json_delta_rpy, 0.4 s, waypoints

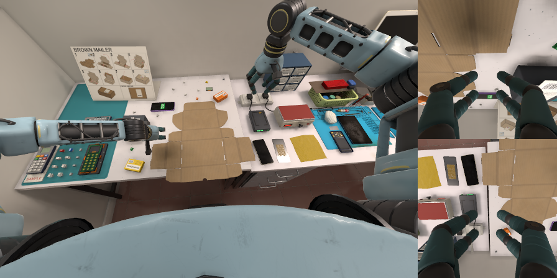R 543 -239 1115, 2 -3 -100, 2 100 -3, 30, tips 19 -23 131, 19 23 131, -19 23 131, -19 -23 131. L 500 223 897, 47 0 -88, 0 100 0, 30, tips 19 23 131, 19 -23 131, -19 -23 131, -19 23 131. Base. Camera 120 -5 1484, 49 -4 -87, -8 -100 0

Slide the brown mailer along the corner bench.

{"right": {"position": {"x": 9.6, "y": -13.3, "z": -150.7}, "rotation": {"roll": -7.3, "pitch": -23.1, "yaw": -2.5}, "thumb": {"thumb_x": 0.0, "thumb_y": -0.2, "thumb_z": 0.0}, "index": {"index_x": 0.0, "index_y": 0.1, "index_z": 0.0}, "middle": {"middle_x": 0.0, "middle_y": 0.1, "middle_z": 0.0}, "ring": {"ring_x": 0.0, "ring_y": -0.1, "ring_z": 0.0}}, "left": {"position": {"x": 0.1, "y": -0.1, "z": 0.0}, "thumb": {"thumb_x": 0.0, "thumb_y": 0.1, "thumb_z": 0.0}, "index": {"index_x": 0.0, "index_y": -0.2, "index_z": 0.6}, "middle": {"middle_x": 0.0, "middle_y": -0.2, "middle_z": 0.6}}}
